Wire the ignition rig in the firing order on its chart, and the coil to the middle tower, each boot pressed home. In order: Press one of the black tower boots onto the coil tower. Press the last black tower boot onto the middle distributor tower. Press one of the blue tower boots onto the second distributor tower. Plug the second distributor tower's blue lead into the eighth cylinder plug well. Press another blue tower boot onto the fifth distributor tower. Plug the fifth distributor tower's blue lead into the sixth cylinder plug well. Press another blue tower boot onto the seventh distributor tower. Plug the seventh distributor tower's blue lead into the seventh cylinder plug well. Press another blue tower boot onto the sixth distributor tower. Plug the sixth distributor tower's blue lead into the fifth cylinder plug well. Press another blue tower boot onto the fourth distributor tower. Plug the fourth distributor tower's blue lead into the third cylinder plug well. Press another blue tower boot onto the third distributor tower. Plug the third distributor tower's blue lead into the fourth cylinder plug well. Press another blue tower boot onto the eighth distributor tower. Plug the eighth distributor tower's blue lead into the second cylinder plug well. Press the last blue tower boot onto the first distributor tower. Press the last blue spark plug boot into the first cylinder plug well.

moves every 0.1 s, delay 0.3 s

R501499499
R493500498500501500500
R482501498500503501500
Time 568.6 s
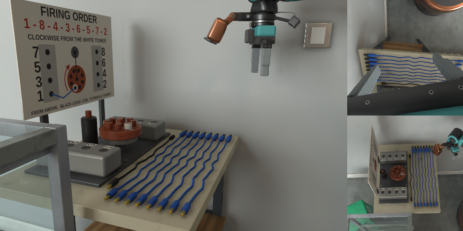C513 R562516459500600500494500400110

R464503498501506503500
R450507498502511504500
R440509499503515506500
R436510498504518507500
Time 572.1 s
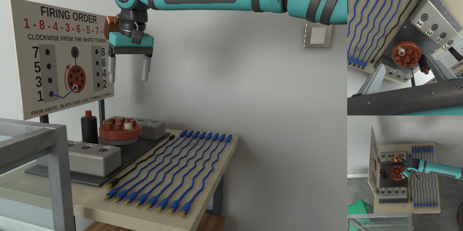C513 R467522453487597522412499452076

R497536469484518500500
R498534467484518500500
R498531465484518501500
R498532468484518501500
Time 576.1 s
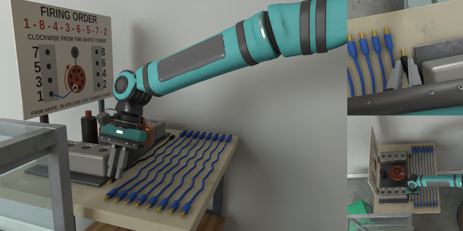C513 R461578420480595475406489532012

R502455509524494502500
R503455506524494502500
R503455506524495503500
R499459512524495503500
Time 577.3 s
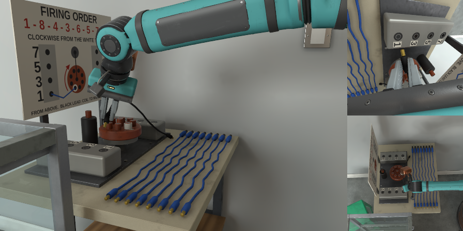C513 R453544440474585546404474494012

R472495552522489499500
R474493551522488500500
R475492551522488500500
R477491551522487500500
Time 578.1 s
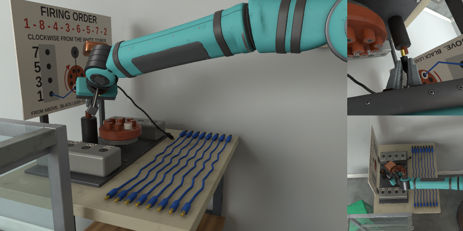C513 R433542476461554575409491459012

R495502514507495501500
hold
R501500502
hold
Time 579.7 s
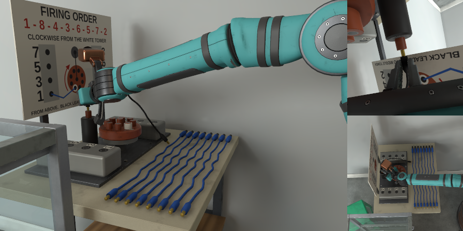C513 R426544491448535578417500445012

R502502498
R503503500
R502504501
R501505500
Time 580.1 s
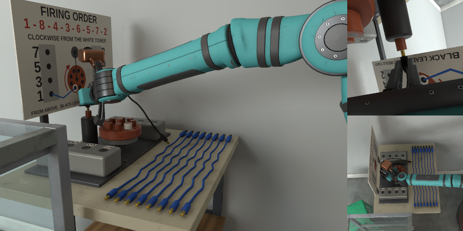C513 R426544491448535578417500445012

R500506500
R500508500
R500507500
R500509500
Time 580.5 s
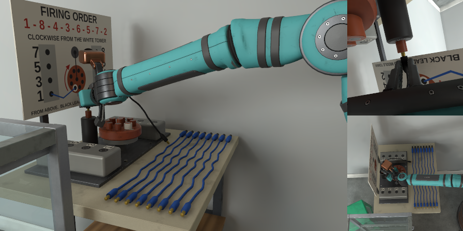C513 R426546491448535578417500444012

R500511500
R500512500
R500512500
R500513500
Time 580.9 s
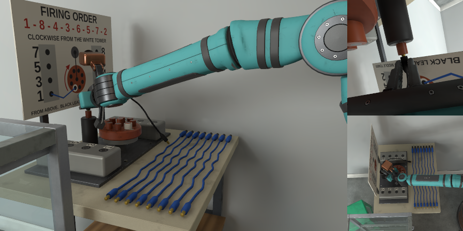C513 R426546491448534578417500444012

R500515500
R500499499500500500500
R500499500498500499500
hold
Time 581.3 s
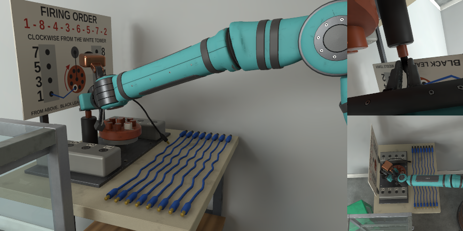C513 R426547491448533579417500445012

R501499500499500499500
hold
hold
R500497500499500499500
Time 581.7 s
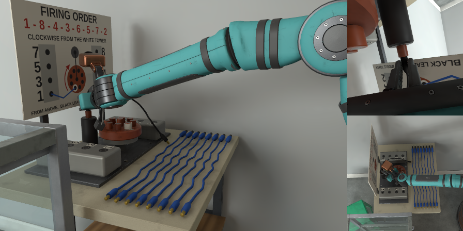C513 R426547491448534578417500445012

R501496500
R501495500
hold
hold
hold
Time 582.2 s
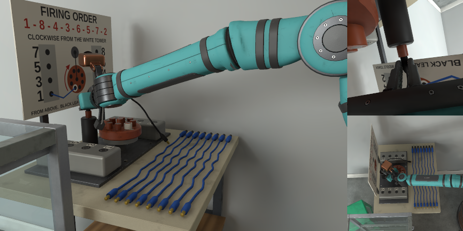C513 R426547491448536578417500445012

R501498499500500500500
hold
hold
hold
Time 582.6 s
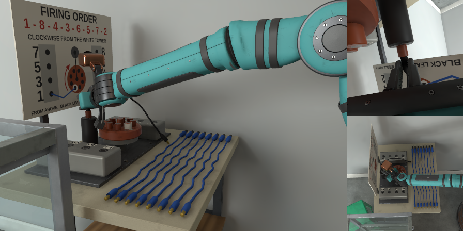C513 R426547491448536578417500445012

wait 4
R501498499500500500510
R501498499500500500507
hold
hold
R502498498
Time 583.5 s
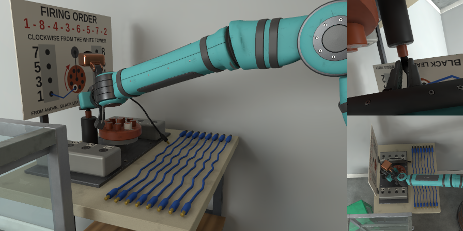C513 R426547491448536578417500445022

R506496493501500501500
R513493488
R523492482502499500500
R534494480501499498500
R547498482502498494500
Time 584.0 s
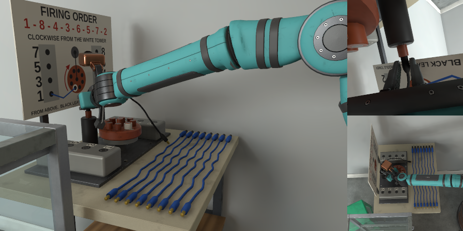C513 R426547491448536578417500445019

R557500484502497491507
R563501487502497488500
R564502487502497486500
R564505488501499484500
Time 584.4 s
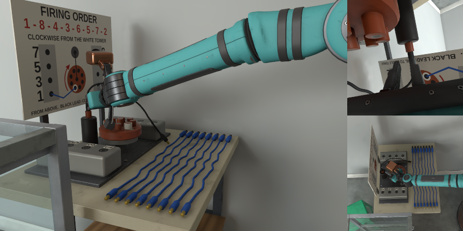C513 R436546485448536578418503444019

R564509490501500482500
R562518495500501481500
R558528500500501480500
R552538508500501480500
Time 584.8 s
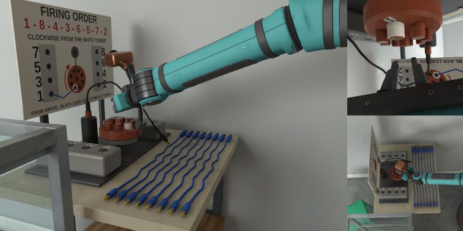C513 R458547481451541577421517441026

R547542514500500481500
R544543519501499482500
R542539523502497485500
R533529525503496488500
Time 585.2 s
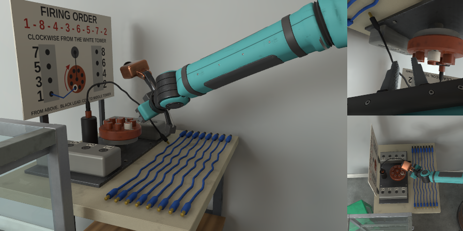C513 R478555480462551577427535442026

R523520525504496492500
R511511521503497494500
R502506514
R499502508
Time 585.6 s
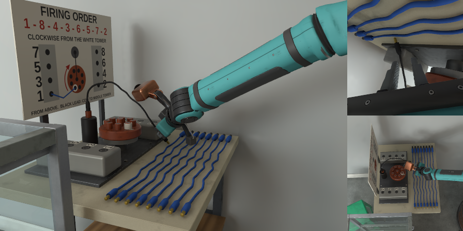C513 R492569488470555578436549440026

hold
hold
hold
hold
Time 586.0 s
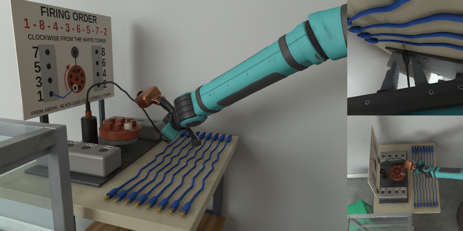C513 R494573494471555578441554440026

hold
R499501503500503499500
R498504507500506499500
R496509512501510498500
R495511515501512497500
R494511516
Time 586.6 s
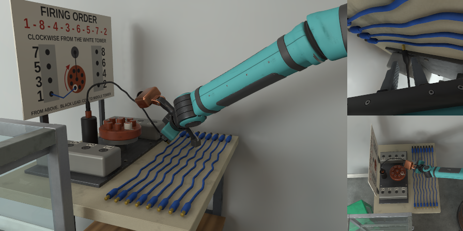C513 R494573495471555578441554440026

R494507515500505499500
R496503511
R497500507
hold
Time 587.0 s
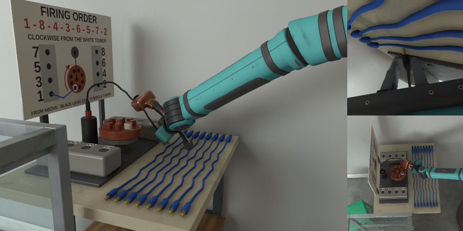C513 R492577500483556581435556448026

R499499501
hold
R501499499501500500474
hold
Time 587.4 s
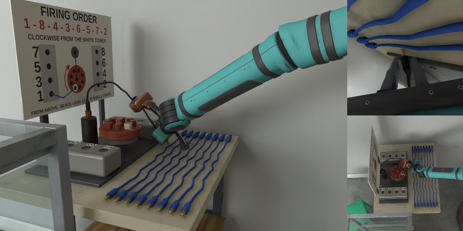C513 R491579503484556581435556449026

R501498499
hold
hold
hold
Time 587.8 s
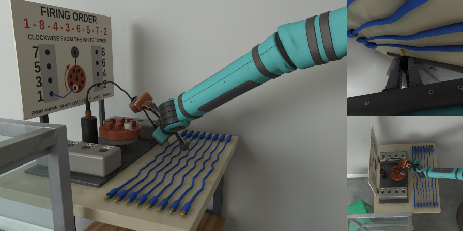C513 R490579503484555582435556449013

R503492495500500501500
R504484491500500502500
R503471485501501506500
R499463482502501510500
R489457479502501515500
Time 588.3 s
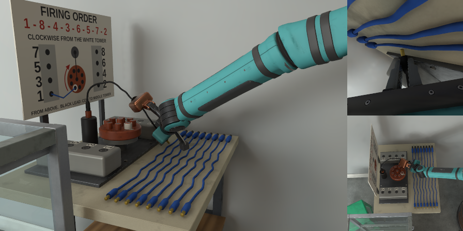C513 R491578503484555582435556449013

R479456477502501518500
R470457473502501520500
R465460470501501521500
R462462468500500521500
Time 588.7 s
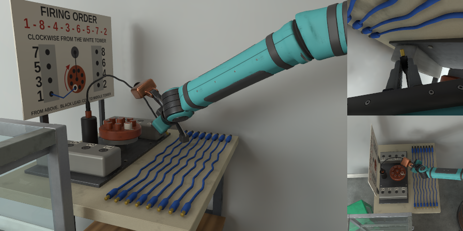C513 R489566496478551583427548451013

R461464470499499521500
R457468476498498521500
R454473483498498520500
R454482491497499518500
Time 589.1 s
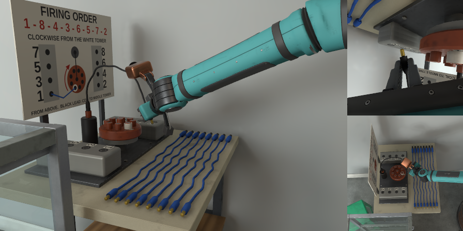C513 R477553487467544584417529452013

R458489496497500515500
R470497500497500511500
R482502503
R492502502
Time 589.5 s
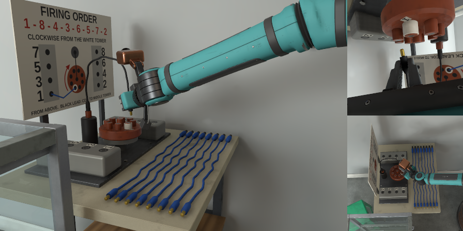C513 R461545481457538582413508451013

R497500501500500501500
R500499499500500501500
hold
hold
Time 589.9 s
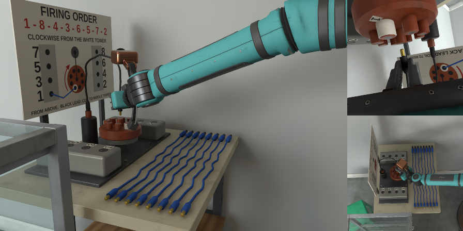C513 R454545482454536581413501451013

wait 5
R501499498
R500500497
hold
R500501498
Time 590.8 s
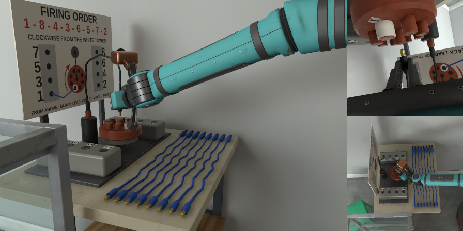C513 R454545482454536581413500451013

R501503499
R501505499
R501505499
R501504499
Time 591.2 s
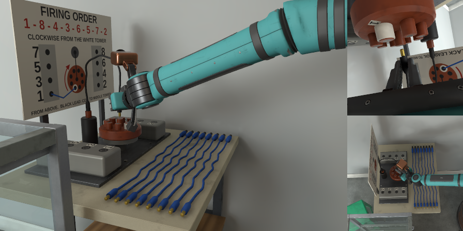C513 R454546482454536581413500451013

R500502500
R500501499
R501501498
R502502498
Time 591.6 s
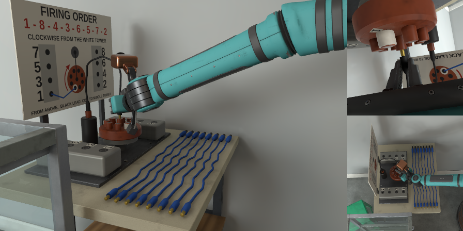C513 R454548482454536581413500451013

R503503499
R502503500
R501504500499500499500
R500506500
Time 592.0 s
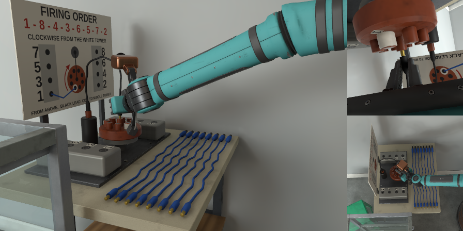C513 R454549482454535581413500451013

R500507499
R501507499
R501508499
R501510500
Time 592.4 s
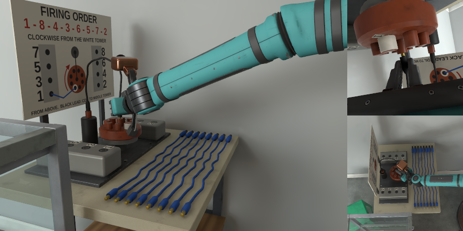C513 R454550482454536581413500451013

R501511500
R501511500
R501512500
R501514500
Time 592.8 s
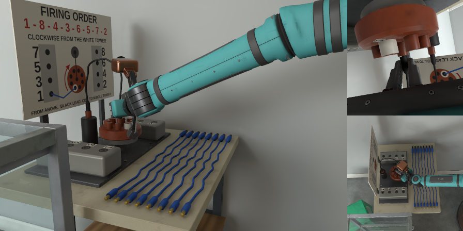C513 R454551482454535581413500451013

R500499499499500499500
hold
hold
hold
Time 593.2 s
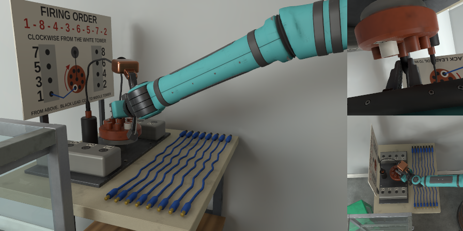C513 R454551482453534582413500451013

R501499500
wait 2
R501497499
R501495499
hold
R501495499500500500500
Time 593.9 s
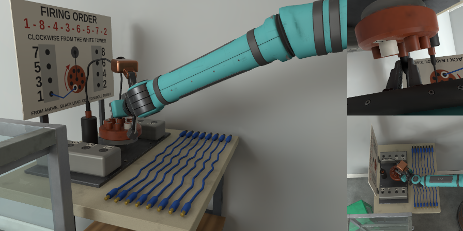C513 R454551482454536581413500451013

hold
hold
hold
R501498499500500500500
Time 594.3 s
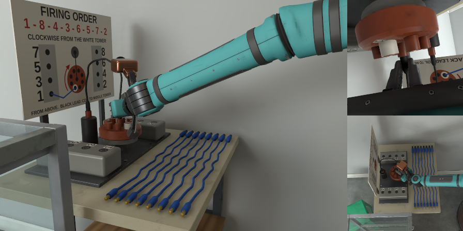C513 R454551482454537581413500451013

hold
hold
hold
hold
hold
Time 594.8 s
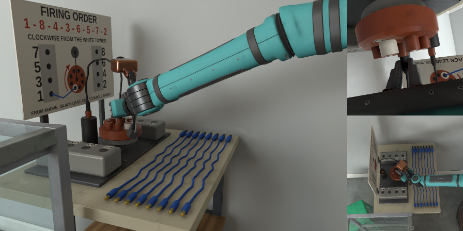C513 R454551482454537581413500451013

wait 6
R501498499500500500510
R501498499500500500506
hold
hold
hold
R503497495
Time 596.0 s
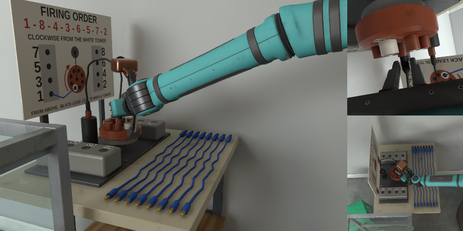C513 R454551482454537581413500451019

R506494490499501501500
R510493481496503501500
R513494473492504501500
R514501463488506501500
R515507454484509501500
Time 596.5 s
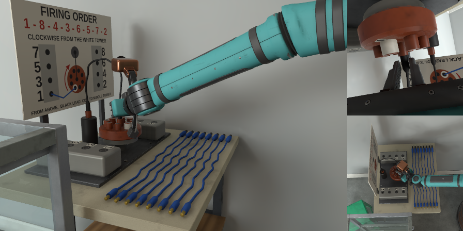C513 R455551480454538581413499451019

R513513450481510501500
R509517451479511500500
R507516456479510500500
R505514460478510499500
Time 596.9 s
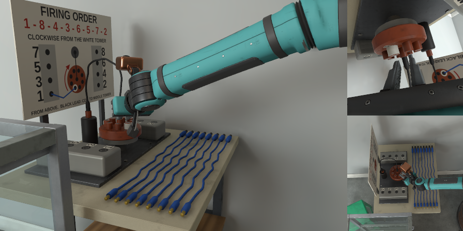C513 R460552467460548578409491459019

R505508463478509499500
R504503466478508498500
R503499469478508498500
R501497470477507497500
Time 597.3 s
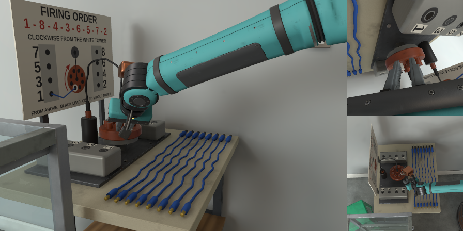C513 R462557453469566568405483474019

R499498470477507497500
R498499470477506497500
R498501470477507496500
R499503470478507496500
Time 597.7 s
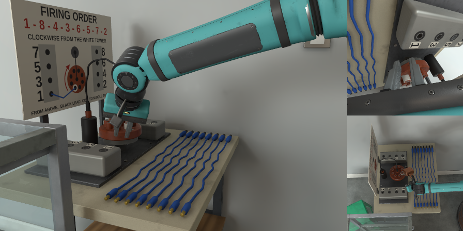C513 R463558442476583551403480488019

R500505471478508496500
R501506471478508497500
R502508471478508497500
R503509472478509497500
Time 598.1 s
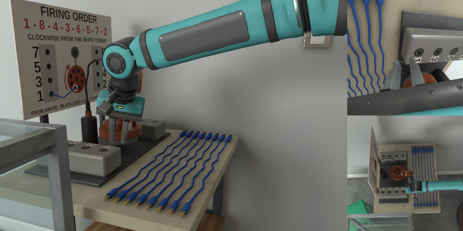C513 R462559432483594529402482501019

R504510472478509497500
R505512472478509498500
R505514473478509498500
R505515474478509499500
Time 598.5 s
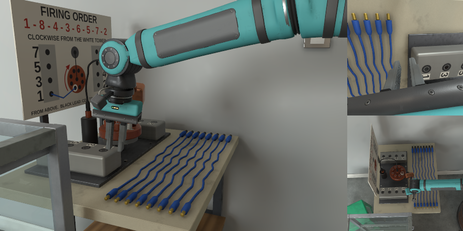C513 R462562422488599505402487515019

R505516478480508499500
R504516483483507499500
R503515489488506499500
R502512493492504499500
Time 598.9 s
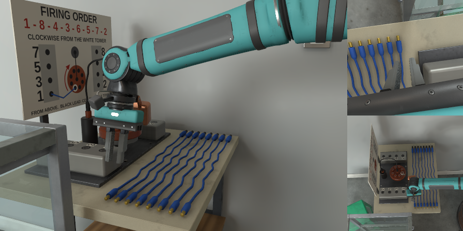C513 R463567412488597480404494528019

R502507496
R502502498498501500500
hold
R501499500
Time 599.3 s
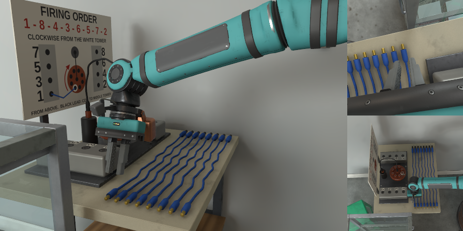C513 R464572409488594468406499535019

hold
hold
hold
R498510492
R496521487
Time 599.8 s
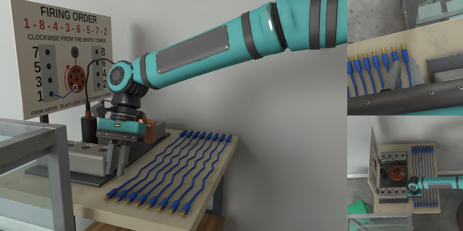C513 R464573409487593467406500535019

R496527487
R498523493
R500514497
R501508499
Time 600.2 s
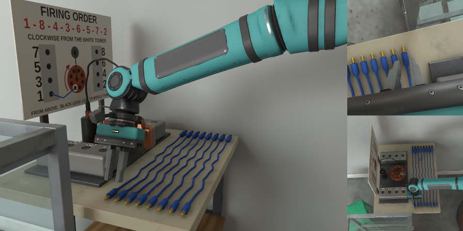C513 R463577406488593467406500535019

R501503499
hold
hold
R501498499500500500481
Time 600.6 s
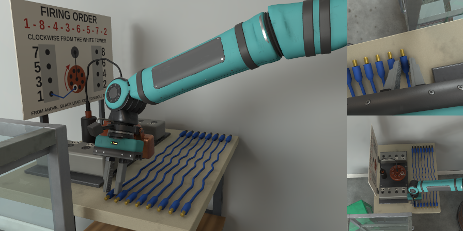C513 R463583405487593467406500535019

hold
hold
hold
hold
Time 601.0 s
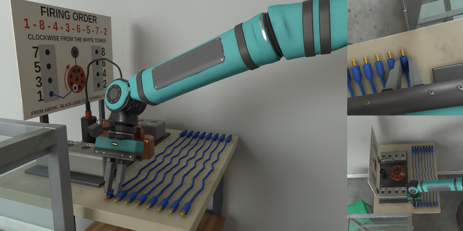C513 R463583405487593467406500535013

hold
R501491501503498500500
R501482502506497501500
R502470505511495501500
R503462508515494502500
R504457511518493502500
R504453513521492502500
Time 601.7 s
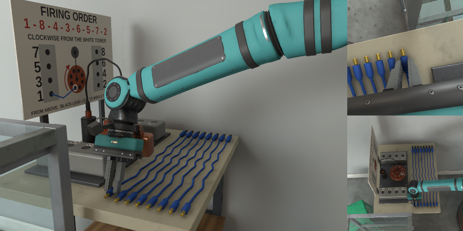C513 R463581406488594469406499533012

R504453513522491502500
R505453513522491503500
R505454512522492503500
R505456510522493504500
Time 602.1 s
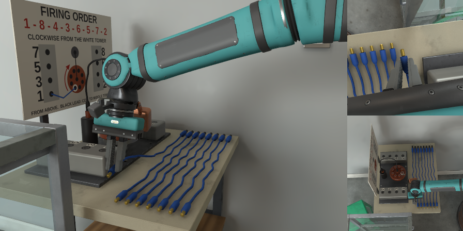C513 R464568409488598487404491525012

R504457508523493504500
R504459506523494504500
R502464507524496503500
R501472512524498503500
